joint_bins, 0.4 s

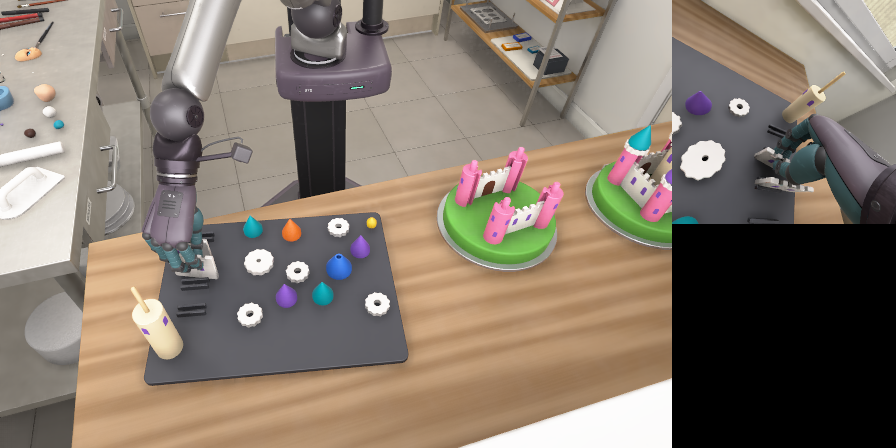R joints 29 42 5 79 11 23 -22, 655 -248 61, 0 0 -100, 97 -24 0, 4, tips 15 34 125, 24 53 126, 7 54 126, -10 40 66, -21 39 60. Torso joints 658. Camera 1131 -51 678, -65 5 -76, 9 100 -1

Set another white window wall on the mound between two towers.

124 123 124 126 127 134 134 0 129 140 123 127 122 125 127 123 124 128 128 124 128 129 124 128
